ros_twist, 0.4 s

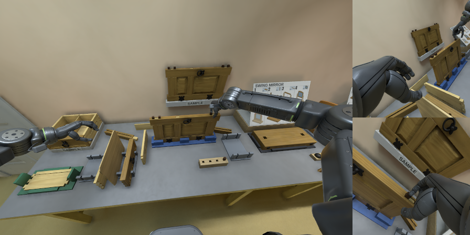R 620 -262 268, 1 0 -100, 100 0 1, 19, tips 13 17 104, 13 61 105, 6 36 60, -9 34 54, -18 33 48. L 496 331 303, 15 -55 -82, -83 38 -40, 35, tips 13 -16 104, 17 -63 105, 3 -64 105, -10 -64 102, -23 -66 92. Base. Head -5 43. Camera 135 -7 713, 73 -7 -68, -9 -100 0

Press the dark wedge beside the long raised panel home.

right_twist: {linear: {x: -0.001, y: 0.003, z: -0.031}, angular: {x: 0.00, y: 0.00, z: 0.00}}
right_gripper: {position: 0.019}
right_thumb: {thumb_x: 0.000, thumb_y: 0.000, thumb_z: 0.000}
right_index: {index_x: 0.000, index_y: 0.000, index_z: 0.000}
right_middle: {middle_x: 0.000, middle_y: 0.000, middle_z: 0.000}
right_ring: {ring_x: 0.000, ring_y: 0.000, ring_z: 0.000}
right_little: {little_x: -0.001, little_y: -0.001, little_z: 0.004}
left_twist: {linear: {x: -0.001, y: 0.001, z: 0.000}, angular: {x: 0.00, y: 0.00, z: 0.00}}
left_gripper: {position: 0.035}
left_thumb: {thumb_x: 0.000, thumb_y: 0.000, thumb_z: 0.000}
left_index: {index_x: 0.000, index_y: 0.000, index_z: 0.000}
left_middle: {middle_x: 0.000, middle_y: 0.000, middle_z: 0.000}
left_ring: {ring_x: 0.000, ring_y: 0.000, ring_z: 0.000}
left_little: {little_x: 0.000, little_y: 0.000, little_z: 0.000}
cmd_vel: {linear: {x: 0.000, y: 0.000}, angular: {z: 0.000}}
head: {pan: 0.00, tilt: 0.00}
